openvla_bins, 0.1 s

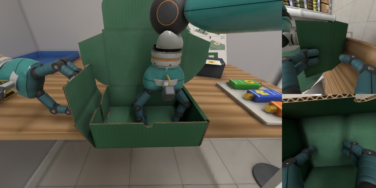R 50 63 335, -1 86 50, -100 0 -1, 68, tips 0 -44 144, 12 41 145, -12 41 145. L -145 5 297, 91 34 24, -41 79 45, 47, tips 0 33 130, 12 -31 131, -12 -32 131. Base. Head 0 30. Camera 240, 0 -87 -50

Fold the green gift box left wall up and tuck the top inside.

128 128 128 128 128 128 147 128 128 128 128 129 128 128 128 128 139 129 129 127 122 138 95 128 128 128 128 128 128 128 128 128 128 128 128 128 128
